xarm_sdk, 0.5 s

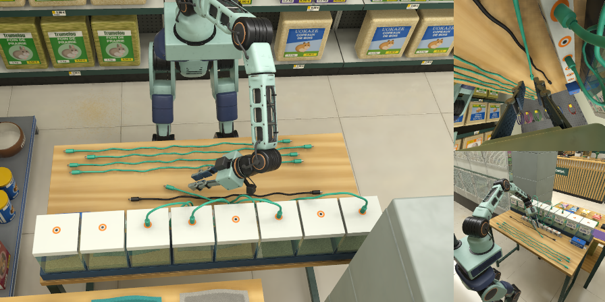R 569 -22 876, -22 -66 -72, 95 -32 0, 24. Camera 1407 -89 2280, -56 10 -82, 9 99 6
arm.set_servo_cartesian([568.7, -22.4, 875.6, -179.7, 44.2, 71.6])
arm.set_gripper_position(149)

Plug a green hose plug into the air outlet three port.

arm.set_servo_cartesian([568.7, -30.6, 871.5, -179.5, 44.6, 72.3])
